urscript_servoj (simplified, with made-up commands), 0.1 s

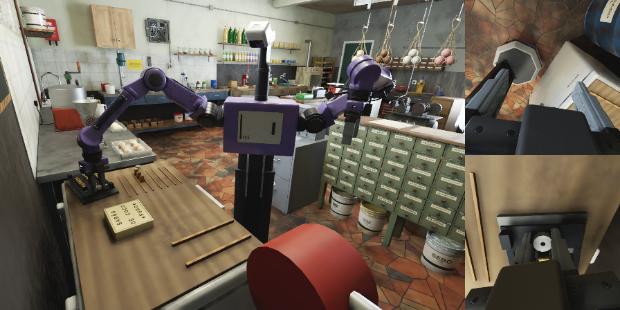R joints 148 41 -40 84 7 -53 -95, 364 -655 62, 0 -1 -100, 86 -51 0, 26. L joints 170 56 36 112 -10 -118 138, 401 290 337, 0 0 -100, 87 -50 1, 94. Torso joints 754. Base. Camera 1220 -47 562, -93 -6 -36, -8 100 3
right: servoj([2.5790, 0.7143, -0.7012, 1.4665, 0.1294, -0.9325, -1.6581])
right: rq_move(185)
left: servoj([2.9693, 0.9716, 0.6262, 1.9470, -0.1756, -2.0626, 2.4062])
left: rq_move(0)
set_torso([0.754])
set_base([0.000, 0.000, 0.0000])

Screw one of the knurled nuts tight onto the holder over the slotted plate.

right: servoj([2.4838, 0.6207, -0.7574, 1.4759, 0.3447, -0.9219, -1.1588])
right: rq_move(255)
left: servoj([2.9730, 0.9744, 0.6246, 1.9492, -0.1747, -2.0646, 2.4076])
set_base([0.000, 0.000, -0.0004])
